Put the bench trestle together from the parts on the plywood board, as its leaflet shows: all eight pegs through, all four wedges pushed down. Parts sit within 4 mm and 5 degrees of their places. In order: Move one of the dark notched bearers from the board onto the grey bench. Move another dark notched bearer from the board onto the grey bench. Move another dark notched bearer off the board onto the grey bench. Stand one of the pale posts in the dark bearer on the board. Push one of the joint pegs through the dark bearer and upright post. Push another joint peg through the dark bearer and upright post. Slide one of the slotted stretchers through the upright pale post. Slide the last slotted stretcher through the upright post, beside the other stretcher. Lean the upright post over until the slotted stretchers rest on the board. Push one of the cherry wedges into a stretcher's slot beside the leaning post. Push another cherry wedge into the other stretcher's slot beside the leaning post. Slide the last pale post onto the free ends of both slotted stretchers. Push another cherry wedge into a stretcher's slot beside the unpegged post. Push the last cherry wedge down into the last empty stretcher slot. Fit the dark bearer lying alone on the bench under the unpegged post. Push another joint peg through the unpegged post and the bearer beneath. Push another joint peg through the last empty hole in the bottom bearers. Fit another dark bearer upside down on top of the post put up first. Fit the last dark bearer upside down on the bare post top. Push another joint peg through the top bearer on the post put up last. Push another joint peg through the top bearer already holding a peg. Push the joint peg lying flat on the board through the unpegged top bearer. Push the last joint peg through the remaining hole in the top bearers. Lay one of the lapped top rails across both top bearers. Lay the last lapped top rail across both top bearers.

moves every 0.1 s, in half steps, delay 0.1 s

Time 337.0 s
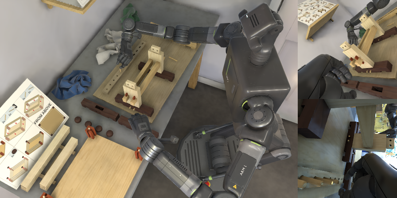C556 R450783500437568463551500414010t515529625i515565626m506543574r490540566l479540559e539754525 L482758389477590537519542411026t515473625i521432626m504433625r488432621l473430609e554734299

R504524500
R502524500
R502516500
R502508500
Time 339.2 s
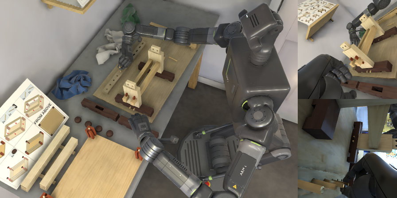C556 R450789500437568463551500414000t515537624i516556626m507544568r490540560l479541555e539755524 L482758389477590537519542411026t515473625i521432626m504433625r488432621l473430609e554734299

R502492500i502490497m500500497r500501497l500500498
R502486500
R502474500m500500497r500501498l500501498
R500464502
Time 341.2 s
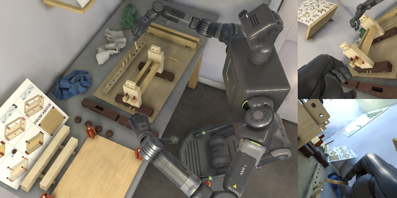C556 R475764531445573461460435435000t516537624i517555626m506545563r490543556l478542551e580760545 L482758389477590537519542411026t515473625i521432626m504433625r488432621l473430609e554734299

R566500528464542472500
R566500526464542472500
R566500526462542473500
R566500526462542473500
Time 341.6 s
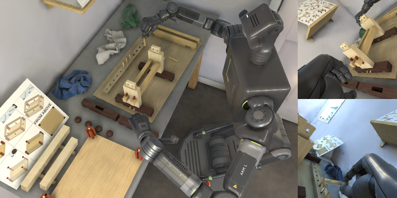C556 R488764536447573458433433467000t516537624i517555626m506545563r490543556l478542551e600762545 L483758389476590537519542411026t515473625i521432626m504433625r488432621l473430609e554734299

R564500528464542472500e596484493
R564500526464542472500
R566502522464542470500
R567506513462542471500
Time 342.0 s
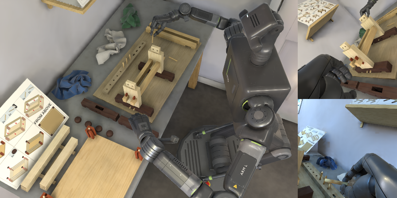C556 R501764542448573455417444505000t516537624i517555626m506545563r490543556l478542551e618758543 L483758389476590537519542411026t515473625i521432626m504433625r488432621l473430609e554734299

R570514493462542473500
R570524471464540472500e594468468
R567534451468536476500e579500447
R554540442473530480500e560528434
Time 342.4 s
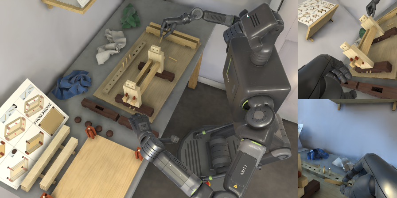C556 R515768538448571452415465539000t516537624i517555626m506545563r490543556l478542551e636753537 L483758389476590537519542411026t515473625i521432626m504433625r488432621l473430609e554734300

R535542448481522485500e538532443
R517538461489512491500
R504530478494506494500
R499522490
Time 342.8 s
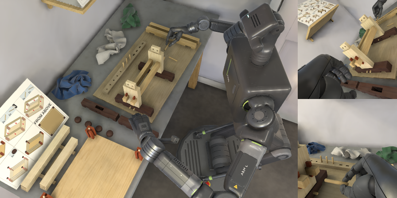C556 R520776529448570451418475551000t516537624i517555626m506545563r490543556l478542551e642758528 L483758389476590537519542411026t515473625i521432626m504433625r488432621l473430609e554734300

R496510496
hold
hold
hold
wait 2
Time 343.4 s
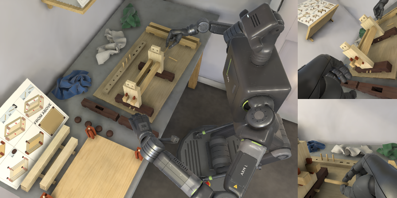C556 R520777529448570451418476552000t516537624i517555626m506545563r490543556l478542551e642759527 L483758389476590537519542411026t515473625i521432626m504433625r488432621l473430609e554734300

R496500500
hold
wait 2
R496504496
R493512490502500500500
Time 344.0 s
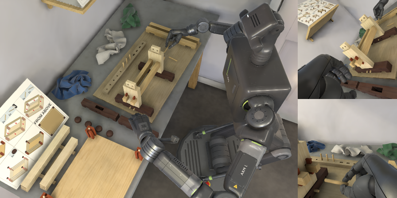C556 R520777529448570451418476552000t516537624i517555626m506545563r490543556l478542551e641759528 L483758389476590537519542411026t515473625i521432626m504433625r488432621l473430609e554734300

R491522483
R488530477t502508498
R486536475502498498500
R486538473
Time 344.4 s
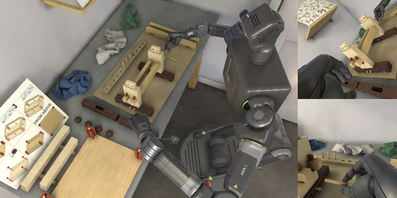C556 R518782526448570451418475551000t516537624i517555626m506545563r490543556l478542551e640762526 L483758389476590537519542411026t515473625i521432626m504433625r488432621l473430609e554734300

R486540473502500498500
R486540473
R486538473502500498500
R486538473
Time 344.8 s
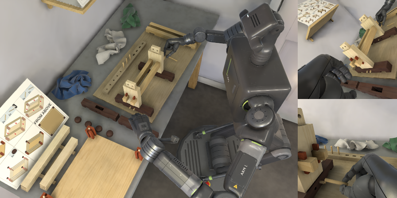C556 R516789521449571452417476551000t516537624i517555626m506545563r490543556l478542551e638766523 L483758389476590537519542411026t515473625i521432626m504433625r488432621l473430609e554734299

R486534475
R489530479502500500500
R491520485
R493512488
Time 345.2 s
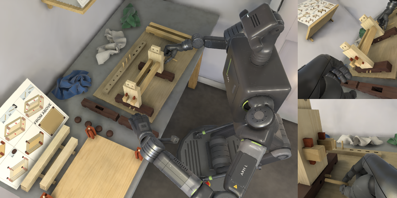C556 R513797516450572452417476550000t516537624i517555626m506545563r490543556l478542551e635772518 L483758389476590537519542411026t515473625i521432626m504433625r488432621l473430609e554734299

R496504494
hold
hold
hold
R498500500502498498500
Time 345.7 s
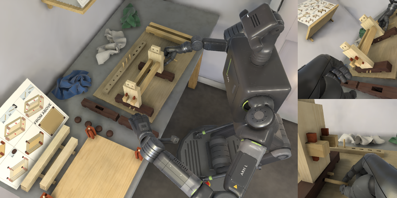C556 R513798515450572452417475550000t516537624i517555626m506545563r490543556l478542551e635773518 L483758389476590537519542411026t515473625i521432626m504433625r488432621l473430609e554734300

R498498498
R498498498502496498500
R498498496502496498500
hold
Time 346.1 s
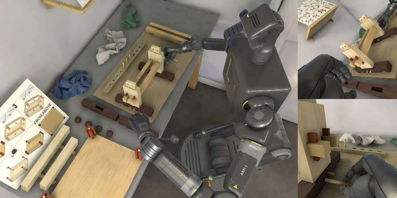C556 R513798515452573452416476548000t516537624i517555626m506545563r490543556l478542551e634772519 L483758389476590537519542411026t515473625i521432626m504433625r488432621l473430609e554734300

R496500496
R496500496
R496500496
R498498496
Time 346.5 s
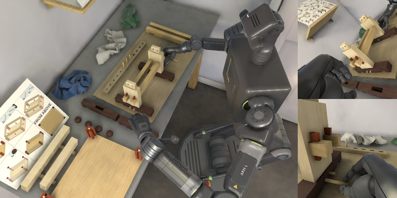C556 R512798514452574452415476548000t516537624i517555626m506545563r490543556l478542551e634773519 L483758389476590537519542411026t515473625i521432626m504433625r488432621l473430609e554734300

R498498496
R496498494
R495500492
R493500490
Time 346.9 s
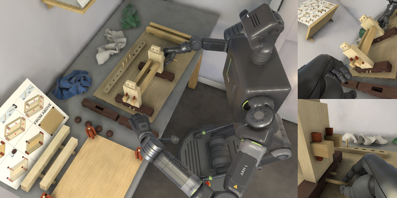C556 R512798513452574452415476548000t516537624i517555626m506545563r490543556l478542551e633773518 L483758389476590537519542411026t515473625i521432626m504433625r488432621l473430609e554734300

R493500490
R493498488
R495498488
R493498490
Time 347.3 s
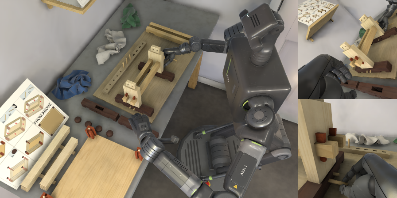C556 R511798511452574452415476548000t516537624i517555626m506545563r490543556l478542551e632775516 L483758389476590537519542411026t515473625i521432626m504433625r488432621l473430609e554734300

R493498490
R493500490
R493500488
R493500488
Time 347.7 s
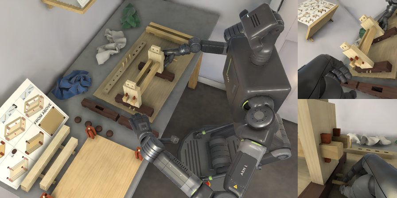C556 R510798509452574452416476548000t516537624i517555626m506545563r490543556l478542551e631777515 L483758389476590537519542411026t515473625i521432626m504433625r488432621l473430609e554734300

R493500488
R493500490
R493498490
R495498490
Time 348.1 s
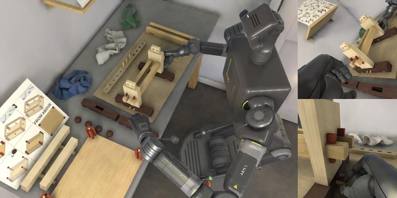C556 R508798507452574452416476548000t516537624i517555626m506545563r490543556l478542551e630778513 L483758389476590537519542411026t515473625i521432626m504433625r488432621l473430609e554734300

R495500490
R495500490
R495498492
R496498494
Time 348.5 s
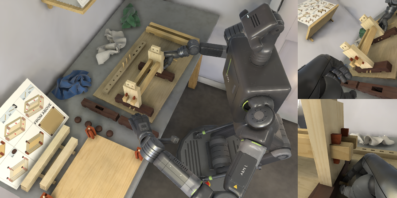C556 R508798505452574452415476548000t516537624i517555626m506545563r490543556l478542551e629780511 L483758389476590537519542411026t515473625i521432626m504433625r488432621l473430609e554734300

hold
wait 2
Rt501504499i500495498
Rt500499500i500499500
Ri500501500
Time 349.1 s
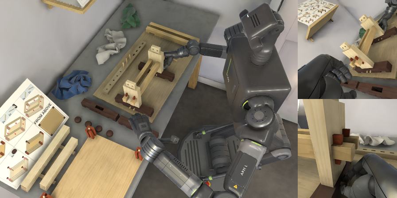C556 R507798505452574452415476548000t515537625i516555626m506545563r490543556l478542551e628780511 L483758389476590537519542411026t515473625i521432626m504433625r488432621l473430609e554734300

Rt500498500i500502500
Rt501498500i500502500
Rt501497500i500503500
Rt501496500i500503500
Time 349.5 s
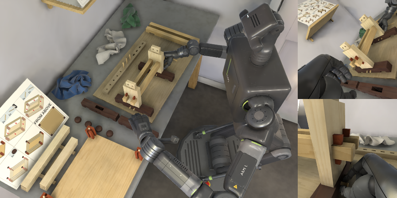C556 R507798504452574452415476548001t515535624i516557626m506545563r490543556l478542551e628780511 L483758389476590537519542411026t515473625i521432626m504433625r488432621l473430609e554734300

Rt501496500
Rt501496500
hold
hold
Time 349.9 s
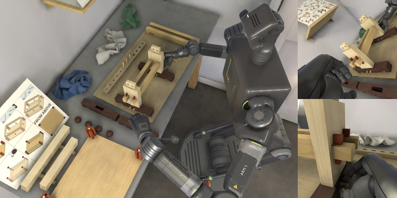C556 R507798505452574452415476548007t515531624i516560626m506545563r490543556l478542551e628780511 L483758389476590537519542411026t515473625i521432626m504433625r488432621l473430609e554734300

hold
R500500504
R505500510
R507500518t501500501
R510500523500500498500t500503500i500502500m500500501r500499501l500500501
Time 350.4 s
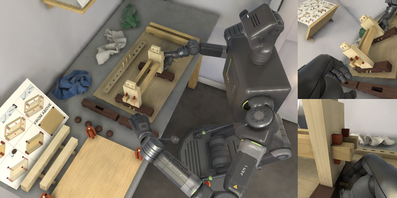C556 R508798506452574452416476548008t516529624i516560626m506545563r490543556l478542551e629779513 L483758389476590537519542411026t515473625i521432626m504433625r488432621l473430609e554734299

R506498524495500490500t499503500i499501500m500498504r500498504l501498504
R497498520491500483500m500499507l500499503
R487498513488500477500m500500505r500499506l501498505
R485498509486500473500m500500503r500499505l500500503
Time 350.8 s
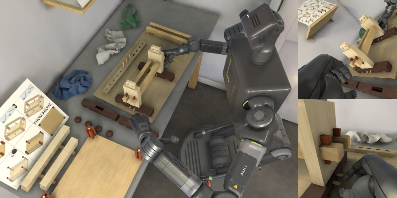C556 R509798510458575449414484548005t515532625i516561626m507543568r490541560l478540554e627777518 L483758389476590537519542411026t515473625i521432626m504433625r488432621l473430609e554734299

R484498503488500477500i500500499m500500502r500499504l500500503
R486498497493500484500m500500502r500500502l500500502
R489500491497500492500m500500502r500500502
R493498488m500500502l501500501
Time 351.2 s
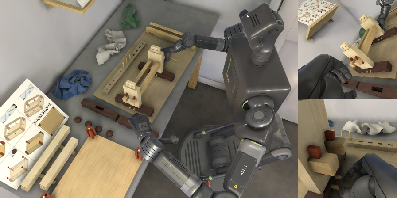C556 R506798510468577444413499549005t515532625i516561625m507544571r490540564l478540558e620777523 L483758389476590537519542411026t515473625i521432626m504433625r488432621l473430609e554734299

Rm500500502l501500501
R502498504m500500502
R507500514
R509500519
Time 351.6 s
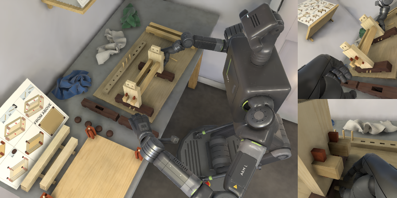C556 R506798509469577444413500549005t515532625i516561625m507543574r490540566l479540559e620777523 L483758389476590537519542411026t515473625i521432626m504433625r488432621l473430609e554734299

R507500516
hold
R500498502
hold
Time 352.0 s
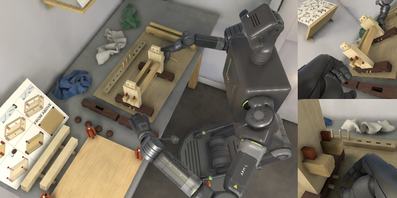C556 R507798512468577444413500549005t515532625i516561625m507543574r490540566l479540559e621776523 L483758389476590537519542411026t515473625i521432626m504433625r488432621l473430609e554734300

hold
R498488504506496500500 L500482500
R495474510512492501500 L500462500
R489450519524486500500 L500434500
R488432525534480500500 L502422500
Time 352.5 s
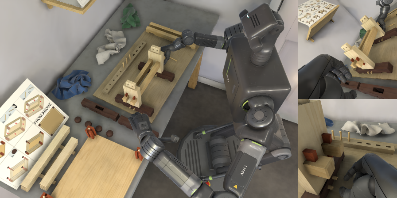C556 R507795513470580447411497546005t515532625i516561625m507543574r490540566l479540559e619774528 L483753389476590537519542411026t515473625i521432626m504433625r488432621l473430609e553732299

R484412533544474501500 L502426500
R482402537548472503500 L502446500
R480398537550470503500 L500470500
R480398537550470501500
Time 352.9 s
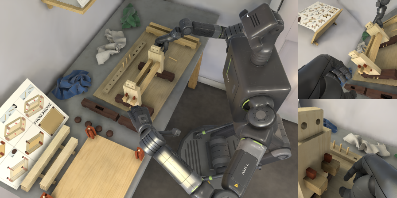C556 R505781519476591465406486530005t515532625i516561625m507543574r490540566l479540559e614765539 L483742389476590537519542411026t515473625i521432626m504433625r488432621l473430609e552729299

R484406533548472501500
R486418529542474501500
R491440521530480500500
R493460515520488501500
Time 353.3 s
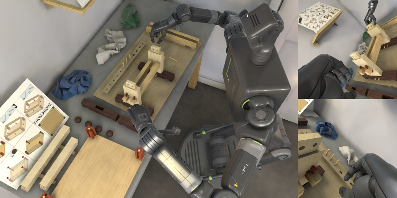C556 R501761528479598494402479504005t515532625i516561625m507543574r490540566l479540559e604748553 L483740389476590537519542411026t515473625i521432626m504433625r488432621l473430609e551728300

R496480506
R498492502504498500500
hold
hold
